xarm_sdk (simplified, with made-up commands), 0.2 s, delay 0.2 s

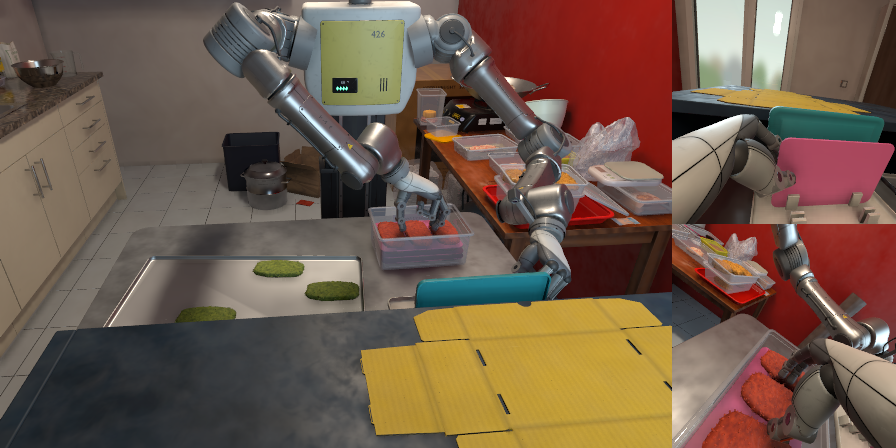R 464 107 77, 0 2 -100, -5 100 2, 58, tips 12 13 134, 26 87 136, 7 87 136, -11 45 62. L 760 218 82, 32 -67 -67, -95 -23 -23, 2, tips 17 -41 135, 26 -59 136, 7 -60 135, -11 -44 71. Base. Camera 1420 -132 614, -87 4 -48, 5 100 -1
right.set_servo_cartesian([464.0, 107.1, 76.8, 179.0, 0.0, -177.2])
right.set_gripper_position(476)
right.move_thumb(12.4, 12.9, 133.8)
right.move_index(25.7, 87.1, 135.5)
right.move_middle(7.1, 87.2, 135.7)
right.move_ring(-10.7, 45.4, 62.2)
left.set_servo_cartesian([759.6, 217.8, 82.2, -161.3, -44.9, -89.9])
left.set_gripper_position(16)
left.move_thumb(17.0, -41.3, 134.5)
left.move_index(25.8, -59.0, 135.8)
left.move_middle(6.9, -59.9, 135.5)
left.move_ring(-10.8, -43.7, 71.2)
base.move(0.0, 0.0, 0.0)

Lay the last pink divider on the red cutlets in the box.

right.set_servo_cartesian([465.4, 98.3, 108.6, 179.3, 0.1, -177.3])
right.set_gripper_position(541)
right.move_thumb(11.9, 10.4, 133.8)
right.move_index(25.7, 92.2, 135.5)
right.move_middle(7.1, 92.3, 135.7)
right.move_ring(-10.6, 43.8, 69.6)
left.set_servo_cartesian([756.8, 219.3, 83.2, -165.3, -44.5, -94.2])
left.set_gripper_position(0)
left.move_thumb(19.6, -64.1, 124.9)
left.move_index(22.8, -45.7, 130.9)
left.move_middle(6.0, -48.6, 130.1)
left.move_ring(-10.8, -43.7, 68.7)
base.move(-0.1, -0.2, 0.0)
